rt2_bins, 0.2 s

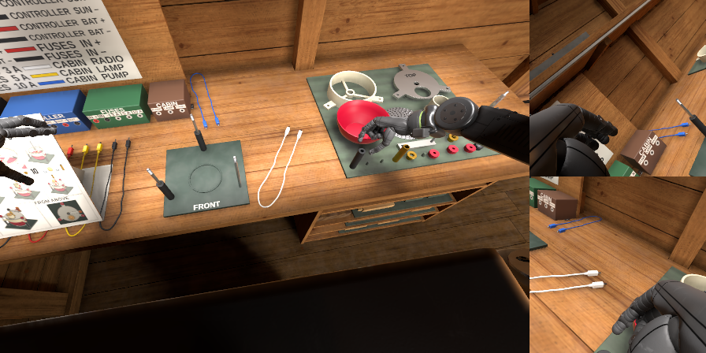R 463 -345 940, -12 39 -91, 95 31 0, 21, tips 13 16 105, 13 63 106, 6 36 62, -9 34 55, -18 33 50. L 418 361 1101, 37 -21 -91, -79 45 -42, 81, tips 13 10 103, 18 -89 104, 3 -90 105, -11 -90 102, -24 -88 86. Base. Camera 118 -10 1443, 49 -7 -87, -15 -99 0

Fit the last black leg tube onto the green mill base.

0 128 129 128 128 128 128 189 128 128 128 128 128 128 128 128 128 128 128 128 128 128 128 128 128 128 128 128 128 0 128 128 128 128 128 128 128 128 128 128 128 128 128 128 128 128 128 128
